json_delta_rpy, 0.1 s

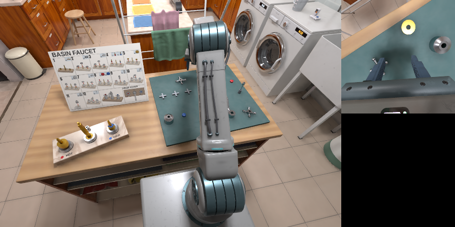R 715 -139 95, 17 -7 -98, -38 -92 0, 58. Base. Camera -4 136 682, 58 -11 -80, -19 -98 0

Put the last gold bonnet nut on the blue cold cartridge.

{"arm": {"position": {"x": 12.4, "y": -18.3, "z": -4.2}, "rotation": {"roll": -0.3, "pitch": -0.2, "yaw": 1.7}}}
